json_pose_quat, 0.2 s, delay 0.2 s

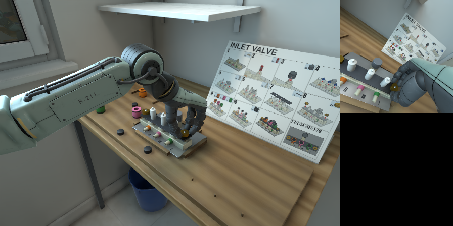R 315 -440 88, 0 -2 -100, 48 -87 1, 23, tips 18 35 148, 31 77 150, 7 77 149, -14 51 68. Base. Camera -176 -351 448, 85 -8 -52, -11 -99 -2
{"arm": {"position": [0.315, -0.440, 0.088], "rotation": [0.008, 0.968, 0.250, -0.001], "gripper": 0.023, "thumb": [0.018, 0.035, 0.148], "index": [0.031, 0.077, 0.150], "middle": [0.007, 0.077, 0.149], "ring": [-0.014, 0.051, 0.068]}, "base": [0.000, 0.000, 0.000]}

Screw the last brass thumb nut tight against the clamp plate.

{"arm": {"position": [0.314, -0.440, 0.088], "rotation": [0.008, 0.882, 0.470, 0.005], "gripper": 0.022, "thumb": [0.020, 0.036, 0.149], "index": [0.031, 0.074, 0.150], "middle": [0.008, 0.076, 0.150], "ring": [-0.014, 0.048, 0.080]}}
